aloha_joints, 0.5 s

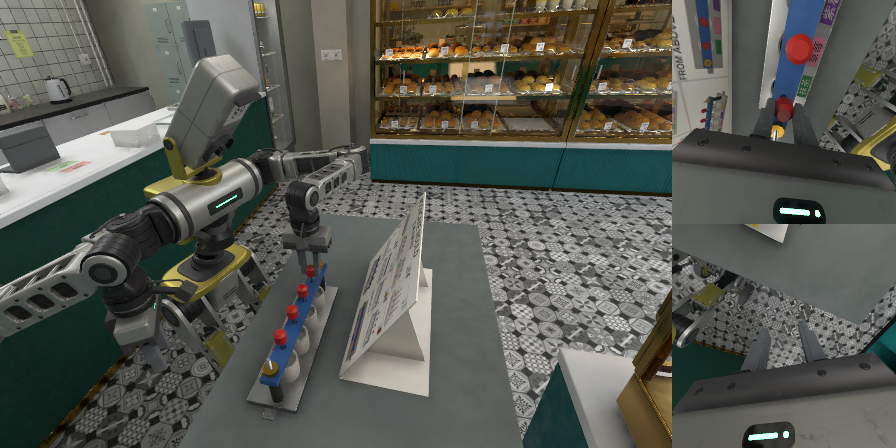R joints 97 88 -72 126 -74 110 -11, 294 -360 1042, 0 0 -100, 78 -62 0, 39. L joints 97 18 -86 107 -82 94 16, 359 9 987, 0 -1 -100, -96 -29 0, 25. Torso joints 381. Base. Camera 783 -521 1529, -46 72 -52, 86 51 -6
[1.693, 0.320, -1.494, 1.870, -1.424, 1.641, 0.279, 0.22, 1.702, 1.538, -1.250, 2.193, -1.293, 1.928, -0.195, 0.36, 0.381, 0.000, 0.000, 0.000]

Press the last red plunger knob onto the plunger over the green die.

[1.686, 0.321, -1.499, 1.874, -1.433, 1.635, 0.281, 0.10, 1.702, 1.538, -1.250, 2.193, -1.294, 1.928, -0.195, 0.36, 0.381, 0.000, 0.000, 0.000]
